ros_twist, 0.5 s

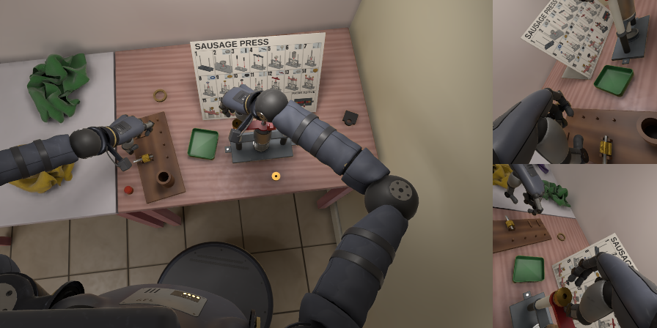R 583 -35 981, -1 -1 -100, 56 83 -1, 32, tips 11 22 125, 24 69 125, 7 69 125, -10 40 66, -22 39 59. L 501 241 892, 0 0 -100, -88 47 0, 21, tips 17 -22 107, 17 -71 108, 7 -44 74, -10 -40 66, -22 -39 59. Base. Camera 208 -124 1869, 26 4 -96, 15 -99 0

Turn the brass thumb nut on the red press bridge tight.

right_twist: {linear: {x: -0.073, y: -0.026, z: 0.000}, angular: {x: 0.00, y: 0.00, z: 0.00}}
right_gripper: {position: 0.025}
right_thumb: {thumb_x: 0.008, thumb_y: 0.008, thumb_z: -0.002}
right_index: {index_x: 0.000, index_y: 0.000, index_z: 0.000}
right_middle: {middle_x: 0.000, middle_y: 0.000, middle_z: 0.000}
right_ring: {ring_x: 0.000, ring_y: 0.000, ring_z: 0.000}
right_little: {little_x: 0.000, little_y: 0.000, little_z: 0.000}
left_twist: {linear: {x: 0.000, y: 0.000, z: 0.000}, angular: {x: 0.00, y: 0.00, z: 0.00}}
left_gripper: {position: 0.020}
left_thumb: {thumb_x: 0.000, thumb_y: 0.000, thumb_z: 0.000}
left_index: {index_x: 0.000, index_y: 0.000, index_z: 0.000}
left_middle: {middle_x: 0.000, middle_y: 0.000, middle_z: 0.000}
left_ring: {ring_x: 0.000, ring_y: 0.000, ring_z: 0.000}
left_little: {little_x: 0.000, little_y: 0.000, little_z: 0.000}
cmd_vel: {linear: {x: 0.000, y: 0.000}, angular: {z: 0.001}}
